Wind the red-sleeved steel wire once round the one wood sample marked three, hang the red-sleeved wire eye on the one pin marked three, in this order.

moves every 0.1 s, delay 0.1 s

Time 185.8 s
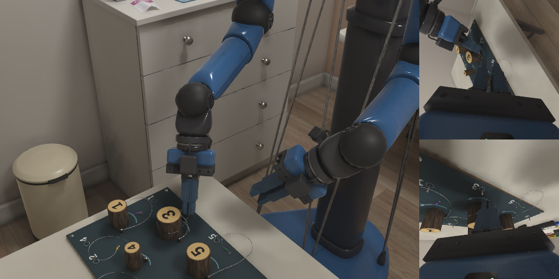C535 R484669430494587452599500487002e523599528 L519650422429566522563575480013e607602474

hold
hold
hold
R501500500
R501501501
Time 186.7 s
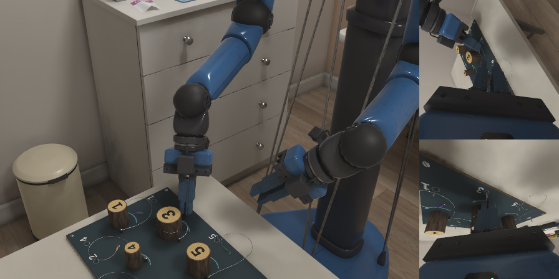C535 R484670430494587452599500487002e522599528 L519650422429566522563575480013e607602474

hold
hold
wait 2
R500502500
R500504500
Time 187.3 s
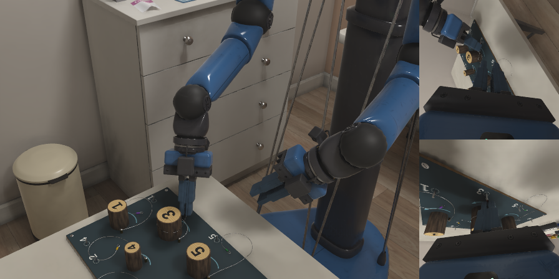C535 R484671430494588452599500487002e522599528 L519650422429566522563575480013e607602474

R500504501
R500504501
hold
hold
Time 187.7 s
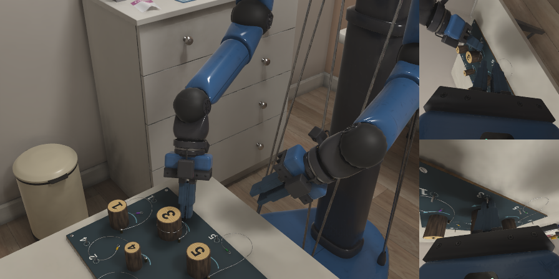C535 R484672430494587452599500487002e522599527 L519650422429566522563575480013e607602474

hold
hold
R500500500500500500512
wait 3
R501498501
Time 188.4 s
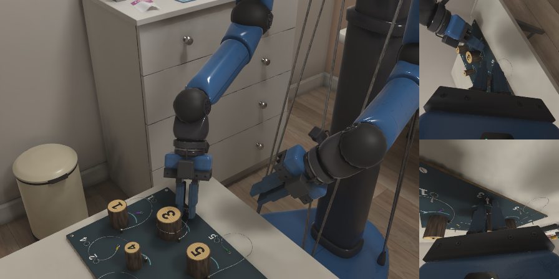C535 R484672430494587452599500487014e522599527 L519650422429566522563575480013e607602474

R501493502
R501487503
R501477507
R501468512
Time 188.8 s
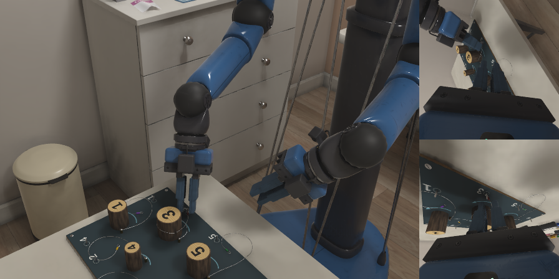C535 R484666432494587452599500487014e524600530 L519650422429566522563575480013e607602474

R502462517
R503461521
R503465521
R503474518
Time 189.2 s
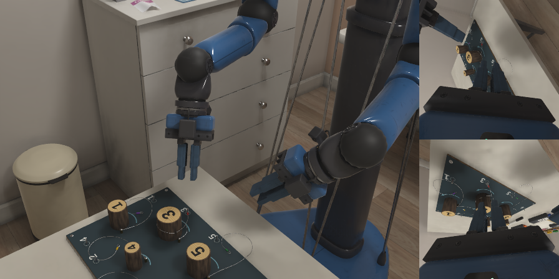C535 R485650441494587452599500487014e528602539 L519650422429566523563575480013e607602474

R502486510
hold
hold
hold
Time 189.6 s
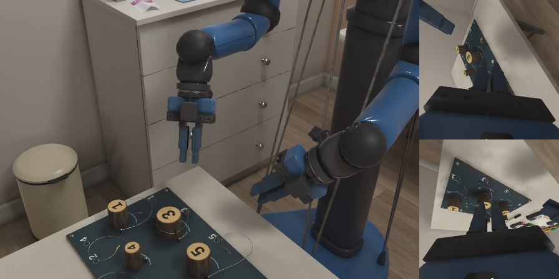C535 R486646443494587452599500487014e528602541 L519650422429566522563575480013e607602474

hold
hold
hold
hold
hold
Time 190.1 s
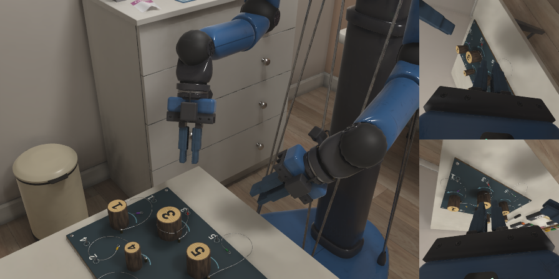C535 R486646443494587452599500487014e528602541 L519650422429566522563575480013e607602474

hold
hold
hold
hold
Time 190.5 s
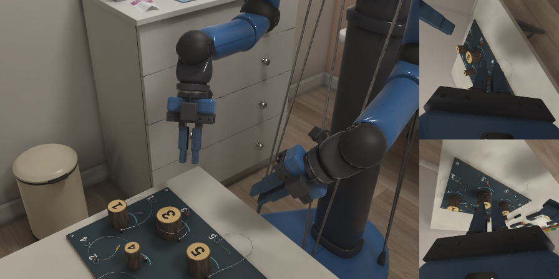C535 R486646443494587452599500487014e528602541 L519650422429566522563575480013e607602474

hold
hold
hold
hold
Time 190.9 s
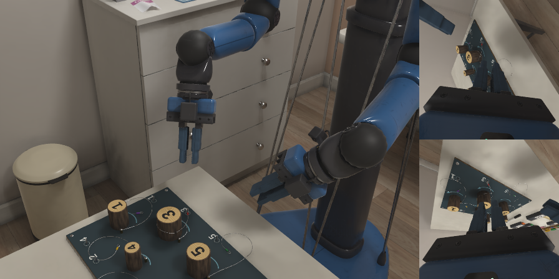C535 R486646443494587452599500487014e528602541 L519650422429566522563575480013e607602474

done
